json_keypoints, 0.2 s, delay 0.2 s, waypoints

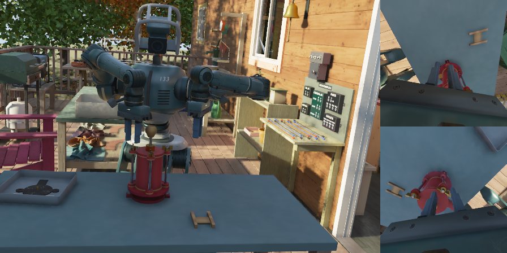R 521 49 219, 0 0 -100, -45 -89 0, 32. L 454 264 244, 0 0 -100, 99 -17 0, 20. Base. Camera 1737 419 587, -96 -14 -24, -16 98 7
{"right": {"points": [521.1, 48.7, 339.3, 532.5, 72.3, 219.3, 508.8, 25.4, 219.3]}, "left": {"points": [454.4, 264.0, 363.6, 473.9, 261.0, 243.5, 434.4, 267.9, 243.6]}, "base": [0.0, 0.0, 0.000]}

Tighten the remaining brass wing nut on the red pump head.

{"right": {"points": [538.4, -8.7, 370.9, 544.6, 16.9, 251.0, 532.2, -34.0, 250.9]}, "left": {"points": [479.7, 179.9, 354.7, 499.9, 181.6, 234.7, 460.0, 177.9, 234.6]}, "base": [-0.5, 0.1, 0.000]}
